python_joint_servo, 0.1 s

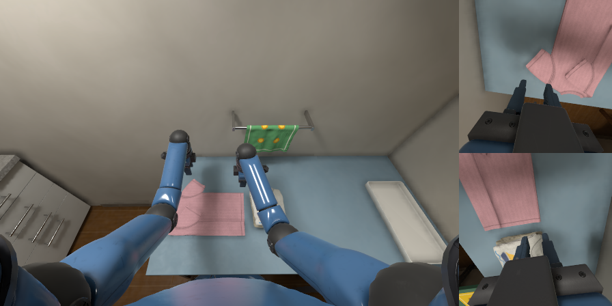R joints -19 20 84 0 -105 -72, 533 -63 170, 0 0 -100, 100 1 0, 28. L joints -1 28 72 0 -100 -89, 604 204 170, 0 0 -100, -100 0 0, 38. Torso joints 811. Base. Head 0 52. Camera 105 0 930, 62 0 -78, 0 -100 0
right.servo_j([-0.325, 0.357, 1.471, 0.002, -1.827, -1.252])
right.gripper.move(0.028)
left.servo_j([-0.022, 0.497, 1.252, 0.003, -1.753, -1.548])
left.gripper.move(0.038)
torso.move(0.811)
base.move(0.000, 0.000, 0.000)
head.move(0.001, 0.901)

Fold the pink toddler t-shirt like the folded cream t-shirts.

right.servo_j([-0.325, 0.358, 1.478, 0.001, -1.834, -1.252])
left.servo_j([-0.022, 0.497, 1.259, 0.003, -1.759, -1.548])
torso.move(0.805)
head.move(0.001, 0.904)
